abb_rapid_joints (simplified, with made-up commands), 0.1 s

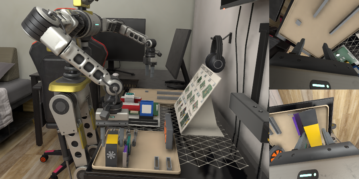R joints 43 92 -86 107 76 -49 105, 265 -465 823, 0 0 -100, -100 -10 0, 51. L joints 90 76 -112 105 -96 69 -123, 381 392 911, 0 0 -100, 47 -88 0, 62. Torso joints 477. Base. Camera 392 -1267 1228, -6 97 -25, 100 7 2
T_ROB_R: MoveAbsJ [43.2,91.9,-86.0,107.1,76.2,-49.1,105.0], v10, fine, tool0;
T_ROB_R: g_MoveTo 51.5;
T_ROB_L: MoveAbsJ [90.2,76.4,-111.7,104.9,-95.7,69.2,-122.5], v10, fine, tool0;
T_ROB_L: g_MoveTo 62.1;
Set_torso [477.3];
Set_base [0.0,0.0,0.0];

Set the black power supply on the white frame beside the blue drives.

T_ROB_R: g_MoveTo 11.5;
Set_base [-0.1,-0.1,0.0];
